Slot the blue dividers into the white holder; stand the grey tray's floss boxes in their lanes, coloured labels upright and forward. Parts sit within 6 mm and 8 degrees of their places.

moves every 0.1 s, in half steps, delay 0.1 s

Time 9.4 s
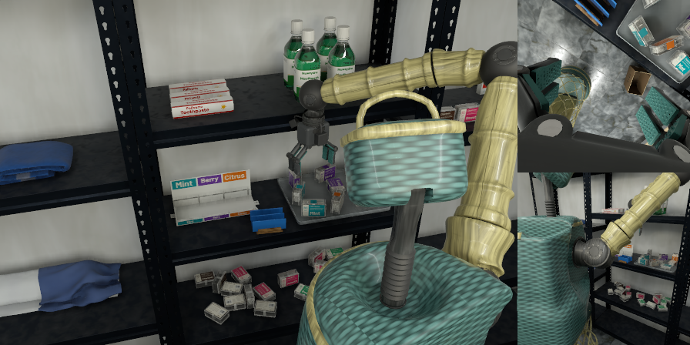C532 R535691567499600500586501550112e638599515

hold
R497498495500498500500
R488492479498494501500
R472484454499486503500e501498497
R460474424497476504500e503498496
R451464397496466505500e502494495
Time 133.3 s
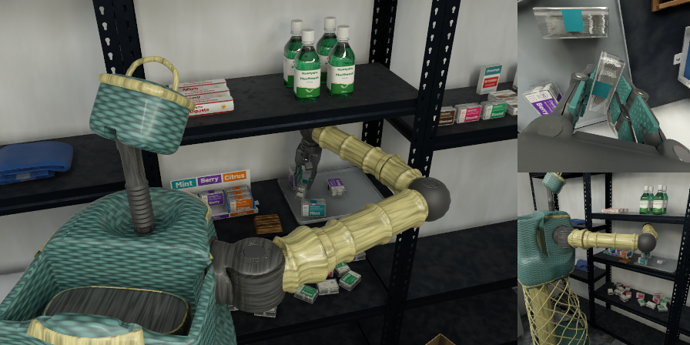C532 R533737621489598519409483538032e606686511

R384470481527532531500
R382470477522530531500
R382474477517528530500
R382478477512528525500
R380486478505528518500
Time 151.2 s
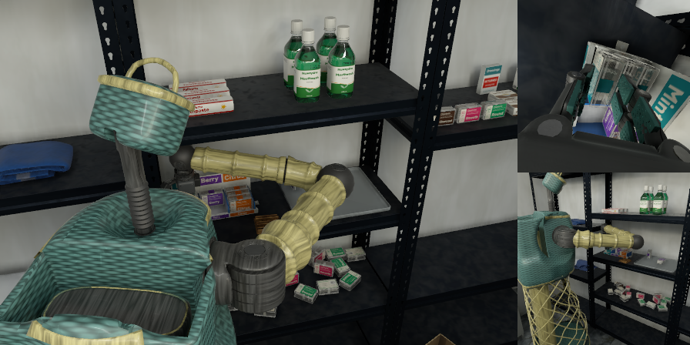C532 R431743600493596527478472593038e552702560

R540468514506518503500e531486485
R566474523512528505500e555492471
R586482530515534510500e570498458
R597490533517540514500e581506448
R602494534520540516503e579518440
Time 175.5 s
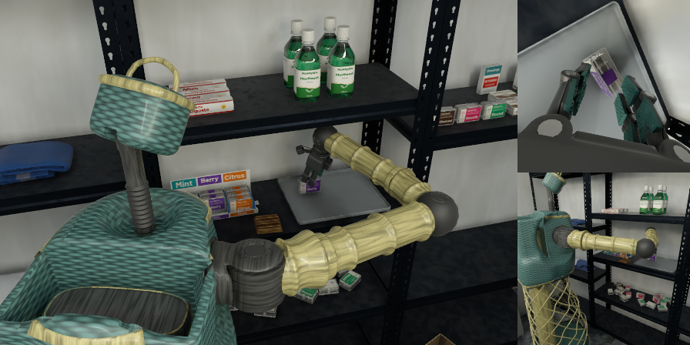C532 R544741635488592538551473582048e609692504

R492502523465422467500e442478592
R492500523469430474500e443476582
R492496518473442481500e448482571
R493494513480458488500e460490552
R496496509486474492500
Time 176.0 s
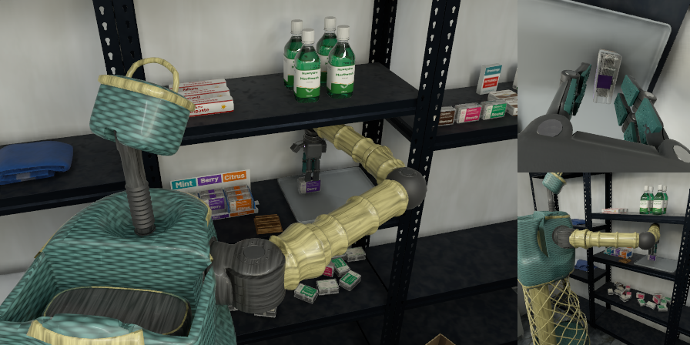C532 R542741640497600505485495599048e594687527

R499498503493488495500
hold
hold
R496504500
R497512502
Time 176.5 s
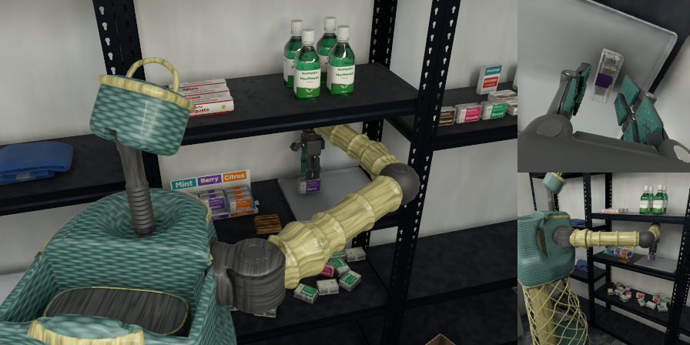C532 R542740641500600500477500597048e591686531

R497520502
R496524500
R497520499
R498512501
R498506501
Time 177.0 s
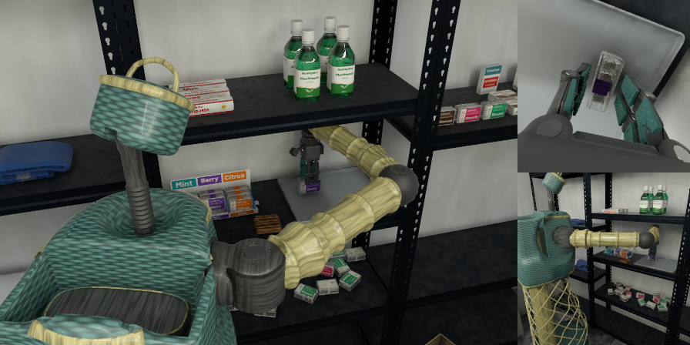C532 R542746641500600500477500597048e590687532

hold
hold
R499498498502500499480
hold
hold
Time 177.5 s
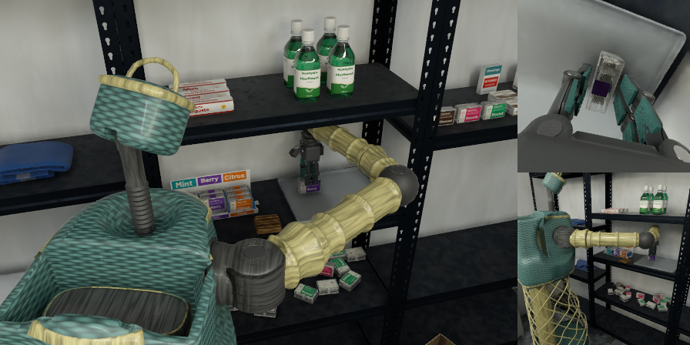C532 R542747641500600500477500597036e590687531

hold
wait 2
R498490501
R497482499501500502500
R488482495508498507500
R479486491519494513500
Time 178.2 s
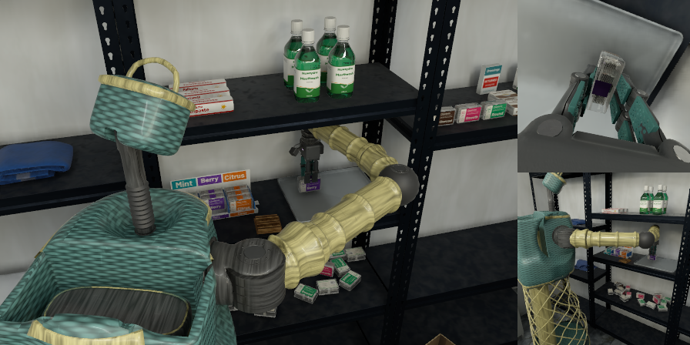C532 R542745641500600501477499597032e591687531

R461486483532490516500
R442482475542486518500e550528433
R427478468547484515500e547532432
R418474464549484509500e541518438
R412472462549486505500e530514451
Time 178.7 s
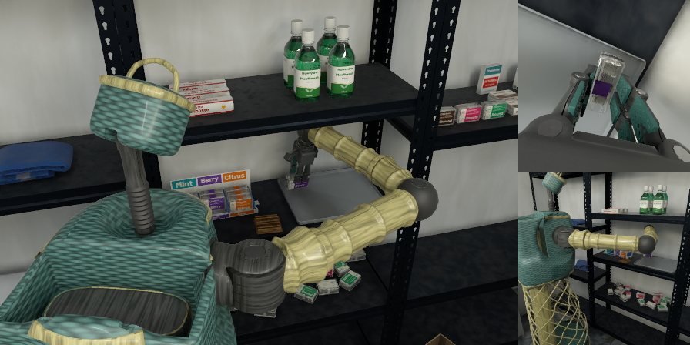C532 R529740636486594531470466589032e601691517

R408472460547488501500e522514462
R407468461545492498500e512508480
R405472457540496494500e498514501
R403472458533500493500e487516521
R404474460528502493500e477516536
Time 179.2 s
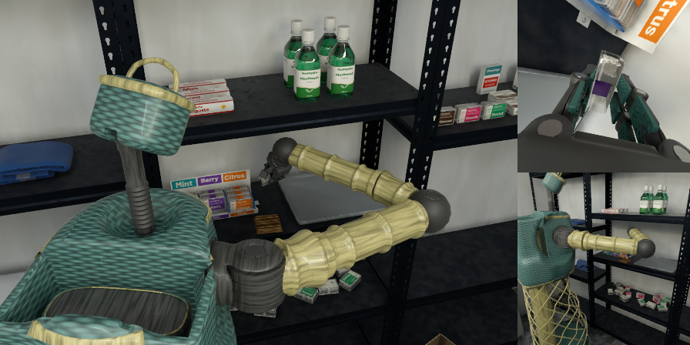C532 R505733626483573566462434564032e606694510

R404478460521506493500e462514556
R403482458515508494500e451508569
R403488458506510494500e443504578
R403492458496510497500e434500583
R407502456481512504500e424500584
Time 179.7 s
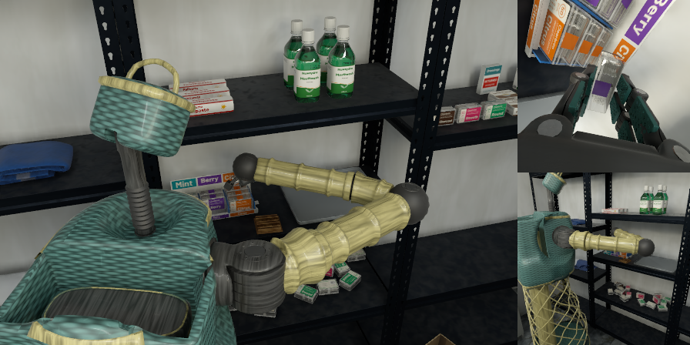C532 R478727614492561579461426554032e595697526

R413512455466512510500e426498576
R431520463456512511500e438500560
R451524470450510512500e448506543
R470522480454508512500e466508526
R483520486464506509500e483508514
